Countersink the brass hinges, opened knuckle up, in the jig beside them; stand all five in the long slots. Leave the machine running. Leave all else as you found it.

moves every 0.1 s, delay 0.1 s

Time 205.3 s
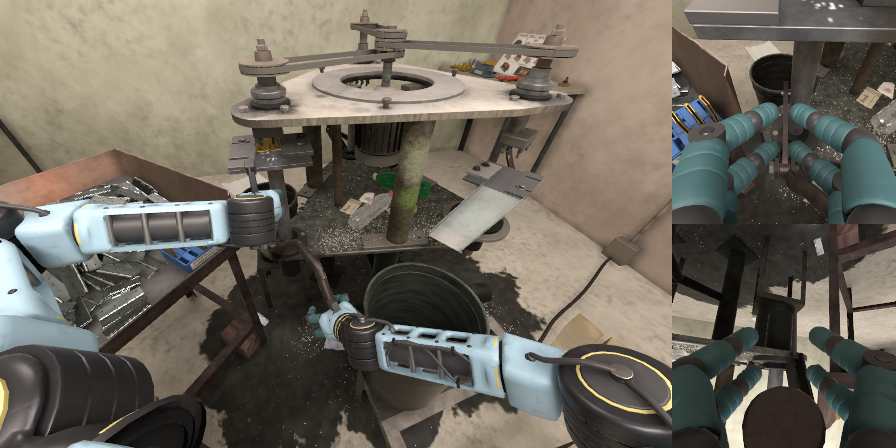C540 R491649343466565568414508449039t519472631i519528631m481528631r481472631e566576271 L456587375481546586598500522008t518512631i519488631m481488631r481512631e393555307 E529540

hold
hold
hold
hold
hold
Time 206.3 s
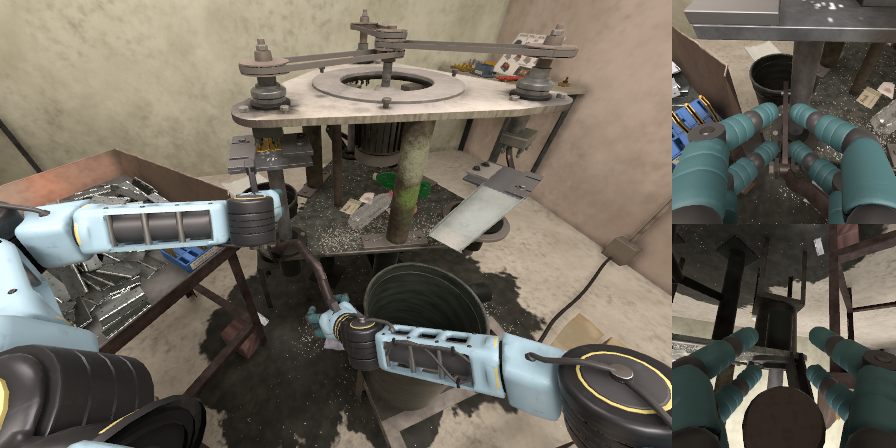C540 R491649343466565568414508449039t519472631i519528631m481528631r481472631e566576271 L456587375481546586598500522008t518512631i519488631m481488631r481512631e393555307 E529540

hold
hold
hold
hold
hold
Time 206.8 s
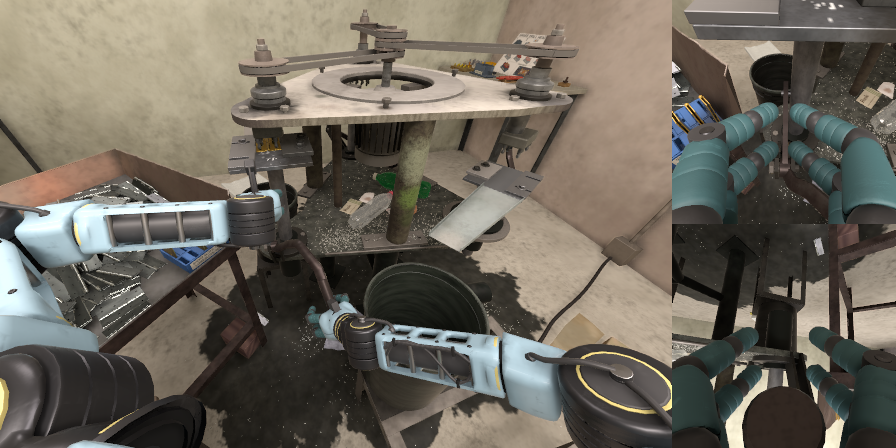C540 R491649343466565568414508449039t519472631i519528631m481528631r481472631e566576271 L456587375481546586598500522008t518512631i519488631m481488631r481512631e393555307 E529540

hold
R499511505501503507500
R499506503499503507500e502509497
R499491500494503506500e504489502
R500473496490502505500e505467507
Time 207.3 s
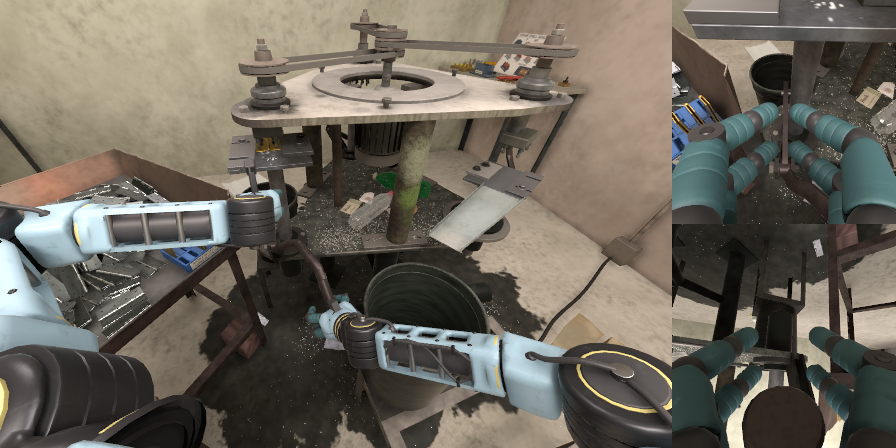C540 R491648342466567566413505450039t519472631i519528631m481528631r481472631e567573272 L456587375481547586598500522008t518512631i519488631m481488631r481512631e393555306 E529540

R499456495488501503500e505452507
R499448498487501502500e501445506
R498447503486501502500
R497446508486502502500
R496447513486502502500
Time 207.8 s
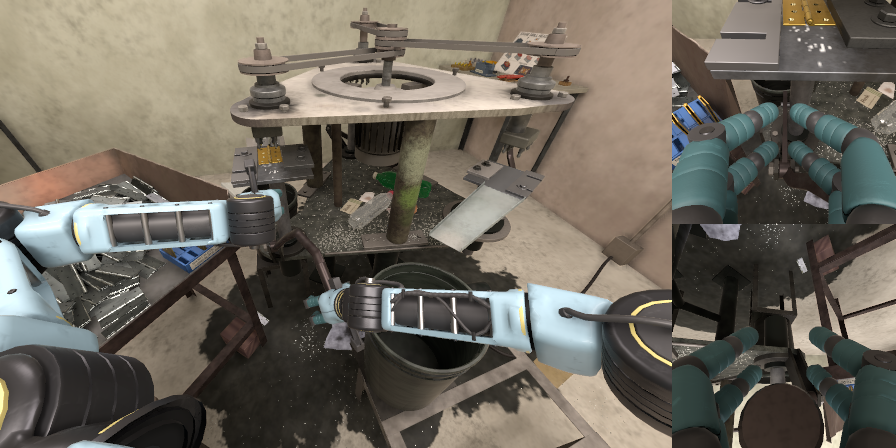C540 R491632339466578552413494452039t519472631i519528631m481528631r481472631e567554273 L456587375481547586598500522008t518512631i519488631m481488631r481512631e393555306 E529540

R494448518487503503500
R494451522487503503500
R493453524488503502500
R498454517491502502500 L501500500
R505454507495502502500 L502500502
